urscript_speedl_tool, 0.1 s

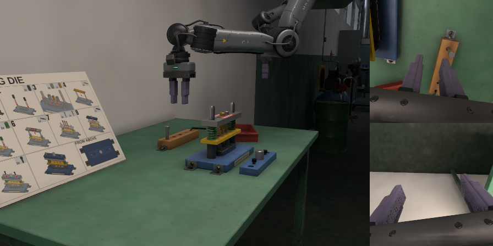R 415 93 1868, 0 100 0, -27 0 -96, 94. L -17 139 1177, 0 100 -1, -89 1 46, 30. Base. Camera 1160, 0 18 98, 100 0 0

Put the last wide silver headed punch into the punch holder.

speedl(in_tool([0.000, 0.000, 0.000, 0.00, 0.00, 0.00]), a=5) # right
rq_move(0) # right
speedl(in_tool([-0.031, 0.147, 0.122, 0.00, 0.00, 0.00]), a=5) # left
rq_move(174) # left
set_base([0.000, 0.000, 0.00])
